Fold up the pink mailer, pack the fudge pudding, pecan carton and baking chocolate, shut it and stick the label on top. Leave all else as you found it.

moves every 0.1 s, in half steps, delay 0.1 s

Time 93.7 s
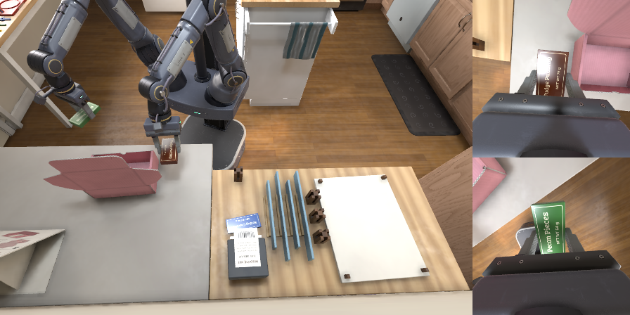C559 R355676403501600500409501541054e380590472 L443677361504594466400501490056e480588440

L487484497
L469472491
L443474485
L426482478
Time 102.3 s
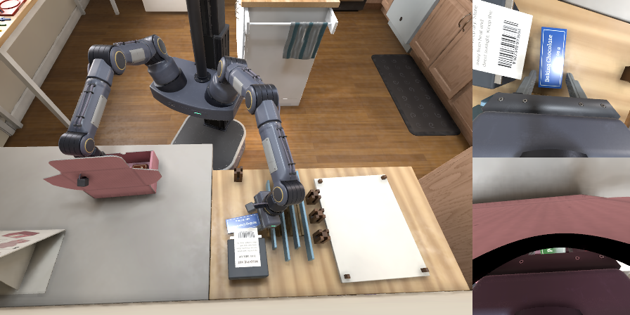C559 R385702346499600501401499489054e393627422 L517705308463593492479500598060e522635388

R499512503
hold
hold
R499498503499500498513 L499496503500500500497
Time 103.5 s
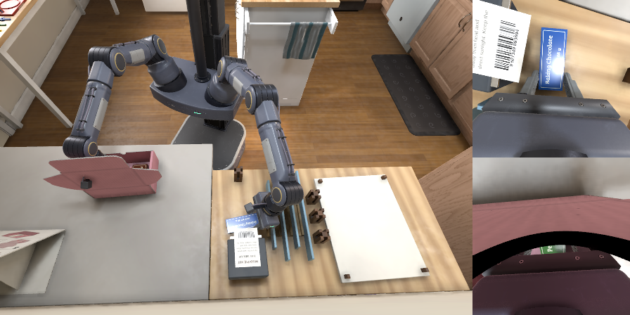C559 R385706346500600500401500489067e392628422 L517706308463593492479500598050e523635388

hold
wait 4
R499476503 L498480519
R499450503 L497462538
R497420504 L492434547
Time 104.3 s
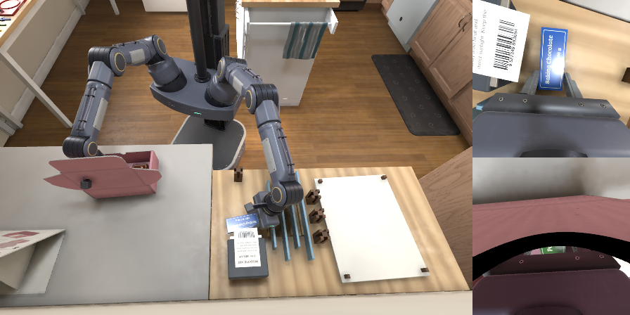C559 R385704346500600500401500489067e392627422 L517705309463593492479500598049e523633389

R496404506 L487418549
R492402520498504501500 L480410544
R487412536498508501500 L471416540500498500500
R477428559496514502500 L453438544500486500500e476436549
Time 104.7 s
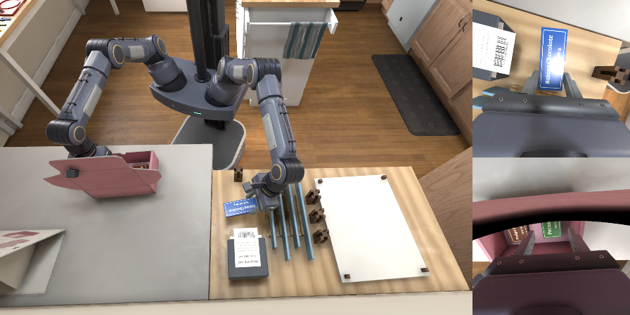C559 R384685347500600500401500490067e392621426 L514689318463593492479501598049e523617399

R468438577494518501497 L434460552500474500500
R466444587494520501500e490416586 L421478561500468500500
R466448587494520501500e493428587 L416490564502466499500
R464456588494522501497 L412494565500466500500
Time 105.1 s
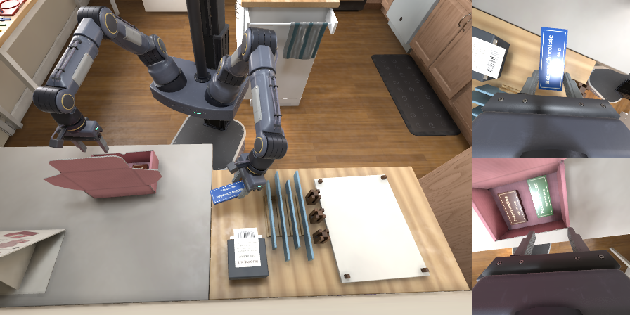C559 R379672362499600496400499502064e390603442 L502680329465593486464501593049e518602412

R460470588494520501500 L414492564500468500500
R457486592494520501497 L410492566500468500500
R457504592494520501500 L414492564500468500500
R455516593496520500497 L416492564501468502500
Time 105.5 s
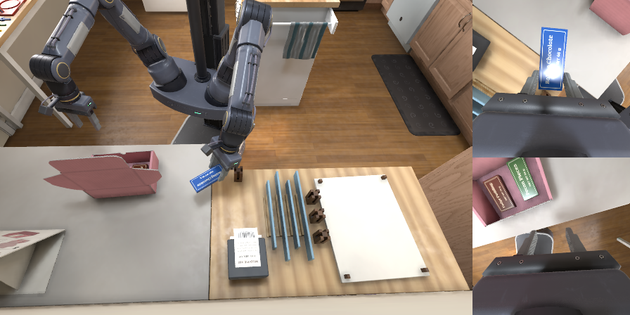C559 R370665381497599491402499518058e386591463 L483679343470593477441501581049e514592427

R454522594496520500500 L416492564501468502500
R452524594494520501497 L412492565501468502500
R455522588495520503500 L415492566500468500500
R463518573496516502500 L415492566500468500500
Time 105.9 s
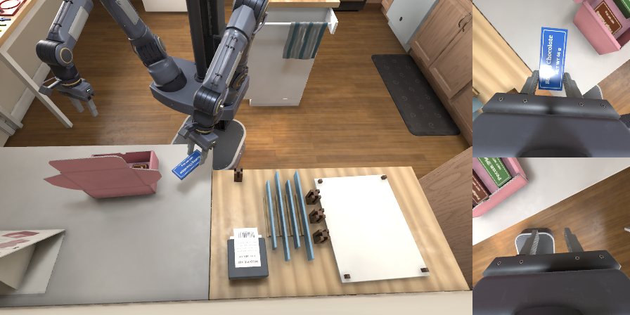C559 R361670401495599486406500533052e381587482 L464678357476593471424501565049e511588436

R475512551496510502500 L421494561501468502500
R488506529498506501500 L439496547501474502500
L458496533501482502500
R503498501500500500497 L476496519501490502500
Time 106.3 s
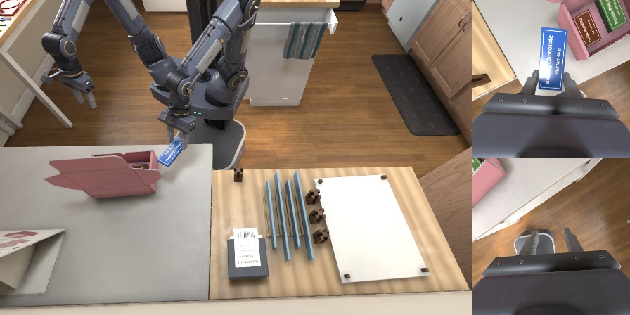C559 R355673413493598484409500541052e378587493 L448677370483593466411501546049e505586440

L488498511
L496498506
L499498503500500500500
hold
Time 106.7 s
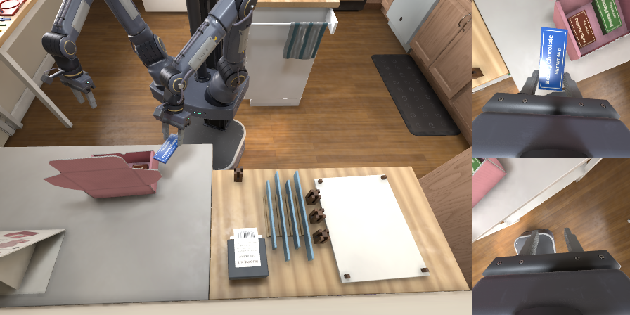C559 R355673413493598484409500541050e378587493 L444676373484593466409500542049e503586441

hold
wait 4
L503500501
hold
hold
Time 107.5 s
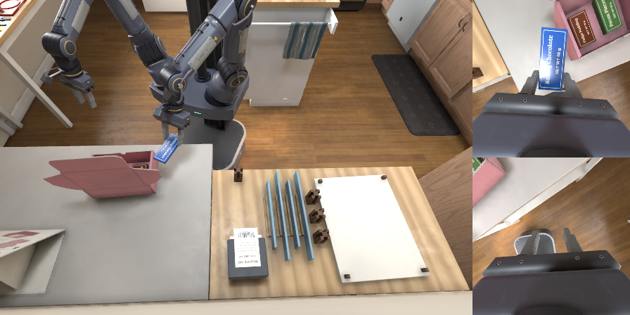C559 R355673413493598484409500541049e378587493 L444677372484593466409500542049e503586441

hold
B501496504
B504486515
R498500501 L499498503 B509471531
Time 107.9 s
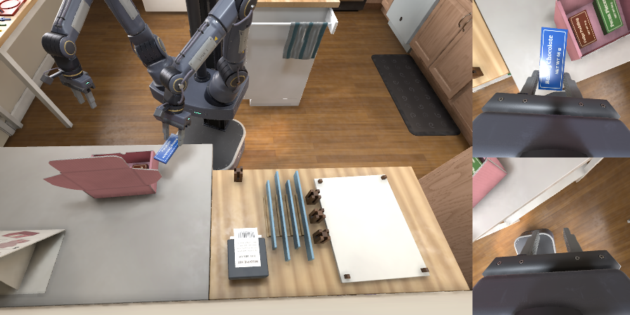C559 R355673412493598484409500540049e378587493 L445677372484593466409500541049e503586441

B514457545
B517450553
B518448556
B516451553
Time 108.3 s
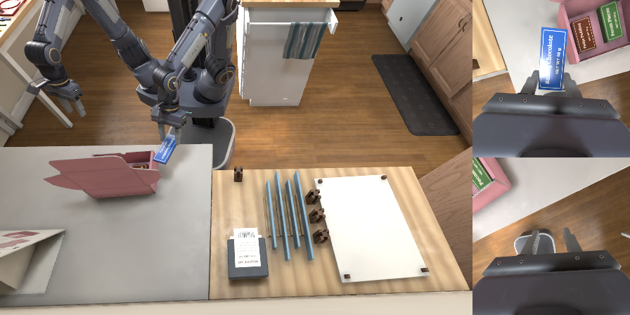C559 R347673399495598483404500528049e362587483 L441677372489593464404500529049e492586447

L503498501 B513459543
B509472529
B504487515
B502491511
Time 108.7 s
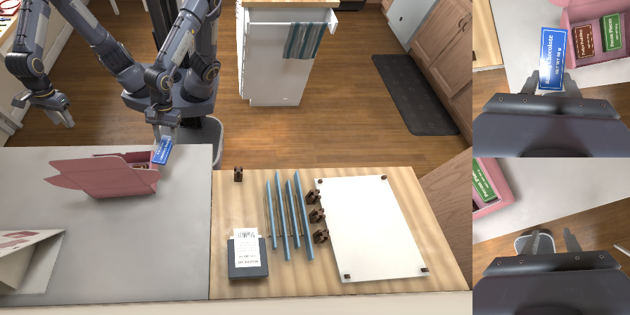C559 R341673387497599483401500517049e345587471 L438677371494593463402501518049e479586452

R506496504 B504481520
B509465535
B513453547
B514447553
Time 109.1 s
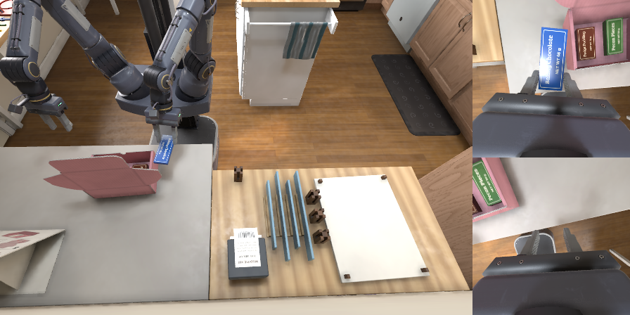C559 R340673380498598483400500509049e338587465 L438677372496593463400500510049e472586455

B514447555
B513453549
B510463539
B506476526
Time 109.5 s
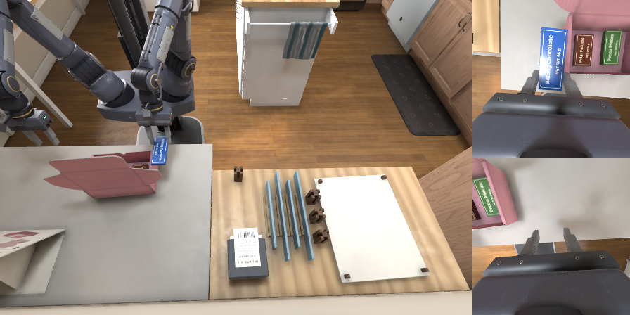C559 R335673364501598483400500493049e320587447 L433677371502593463400500494049e455586459

B502490511
hold
hold
hold
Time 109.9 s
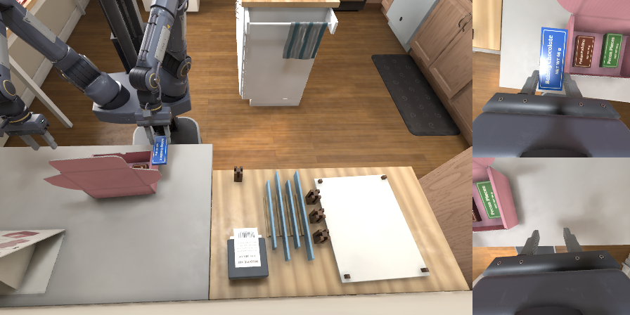C559 R336673361501598483401500490049e316587442 L433677371503593463400500491049e450586460

hold
hold
hold
L496498502
L480498497
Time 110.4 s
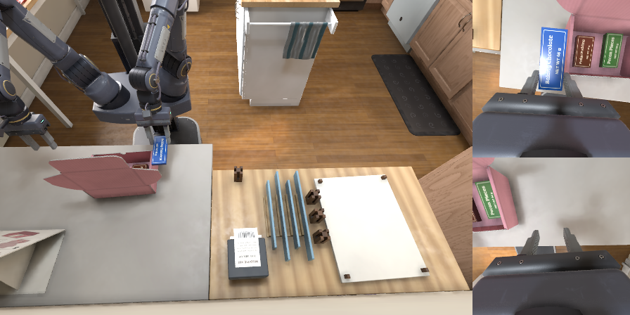C559 R335673361502598483400500490049e316587442 L433677371504593463400500491049e450586460

L461498489
L436498481
L419498479
L408498475
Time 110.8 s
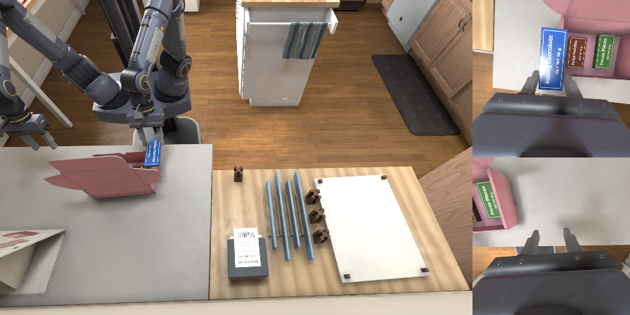C559 R335673361501598483400500490049e316587442 L425677368504593463400500491049e446586456

L410498474
L410500474
L408500475498498501500
L408504475
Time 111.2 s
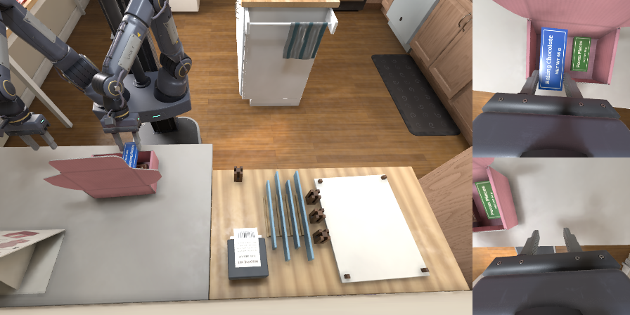C559 R335673361501598483400500490049e316587442 L403677362504593463400500491049e430588446

L417508478
L434508482
L458506488
L478502496
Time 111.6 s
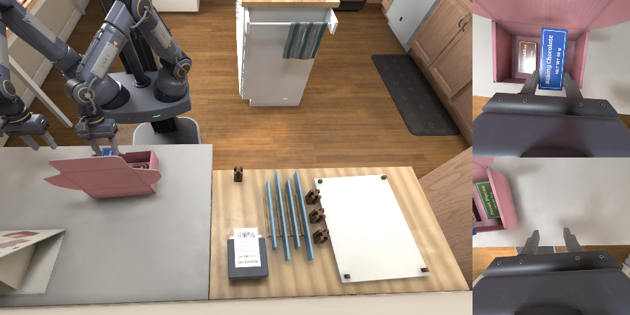C559 R335673361502598483400500490049e316587442 L387678358504593463401500490049e421591441

L488500499
hold
hold
hold
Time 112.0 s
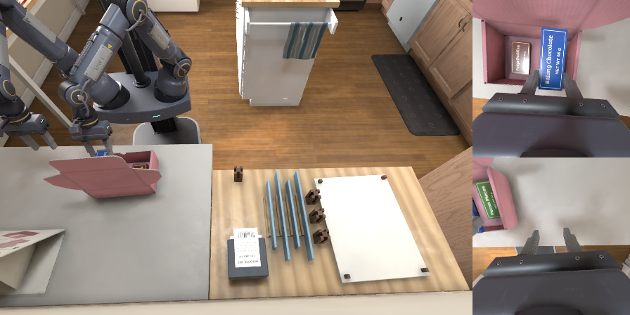C559 R335673361502598483400500490049e316587442 L384679357504593462400500490049e419592440

hold
hold
L504498503
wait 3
L502512499
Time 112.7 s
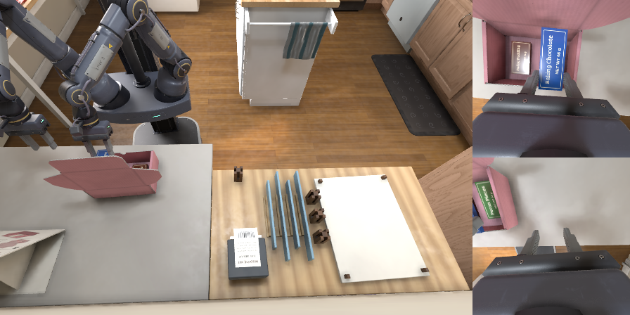C559 R335673361502598483400500490049e316587442 L384679357504593462400500490049e419592440

L503530496
L504550494502500499500
L502560495
L502566499
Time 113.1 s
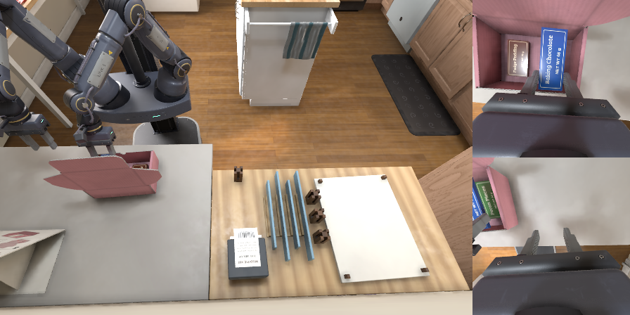C559 R335673361502598483400500490049e316587442 L384687355504593463400500490049e417594437

L503566501
L501550502
L502530504501500502512
hold
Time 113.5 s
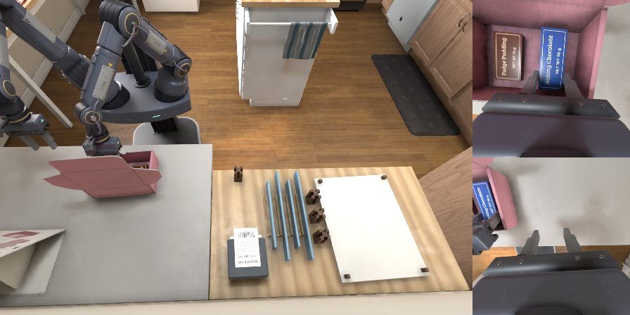C559 R335673361502598483400500490049e316587442 L384700355504593463400500490049e413598432

L501502502
hold
hold
hold
R505492497501486502491 L501474502
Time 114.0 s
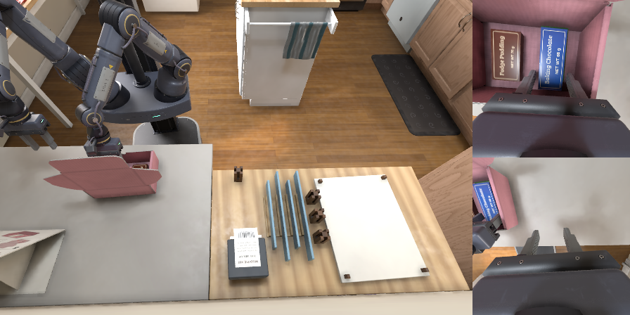C559 R335673361502598483400500490049e316587442 L384701355504593464400500490061e413599431

R509484491503472501500 L501448502
R513478482504456503500 L505422502
R517476476505444504500 L513408504498504501500
R519480472506438504500 L539420507497520504500
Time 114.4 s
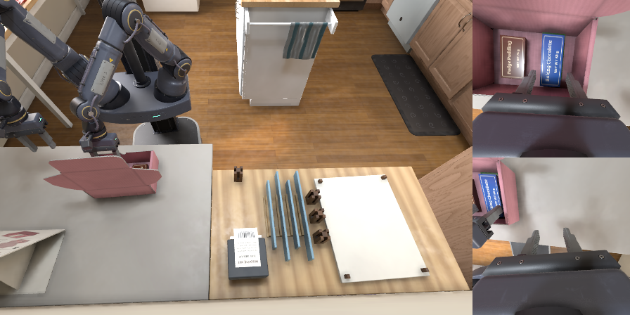C559 R337670359504599485404499471042e317587440 L385691355503593464400500490061e416596435

R521486471506438504500 L567442508497540504478
R524492468505436504500 L589456511496552506500
R524496468504436503500 L597464513495556507500
R521498467505438502500 L599466514495558507500
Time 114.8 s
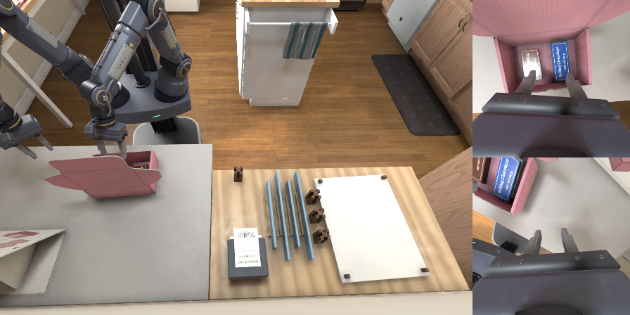C559 R341667352506599492428499431040e322588431 L397677356491592462401497515060e436590441

R520498465506438504500 L598466515496560506500
R519498463505438504500 L595466514496558506500
R518500457504438503500 L599466512496558506500
R515500443503444501500 L596474502496558506500
